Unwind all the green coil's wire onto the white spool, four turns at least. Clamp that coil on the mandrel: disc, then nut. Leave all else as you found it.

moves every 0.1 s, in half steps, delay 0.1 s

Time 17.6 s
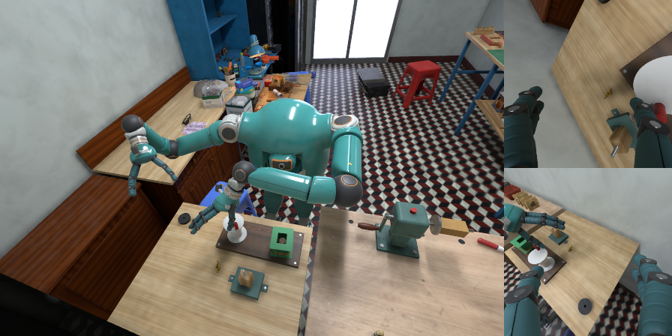C543 R394640388528564429407501463126t500425646i512574647m488574647e382664471 L450667359443576470567565536126t500570647i512426647m488426647e555632356

L549500576t500503499e518502497
L506498590t500504498
L460500581t500504498
L427500554t500504498
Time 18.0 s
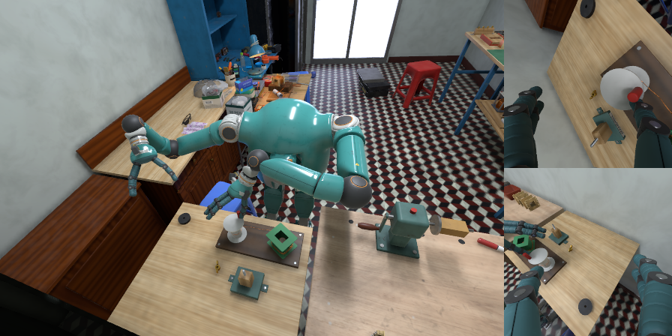C543 R394640388528564429407500463126t500425646i512574647m488574647e382664471 L453667375443576470568564535126t500574646i512426647m488426647e551632357

L413500509t500502499
L416500467t500499501
L446500430t500497502
L482500411t500495502
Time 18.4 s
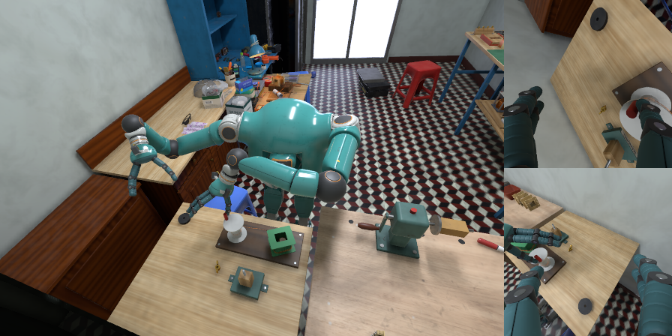C543 R394640388528564429407500463126t500425646i512574647m488574647e382664471 L437667371444577471568564536126t500580643i512426647m488426647e539631361

L531500414t500494503
L567500436t500495502
L589502477t500495502
L589504521e575508481
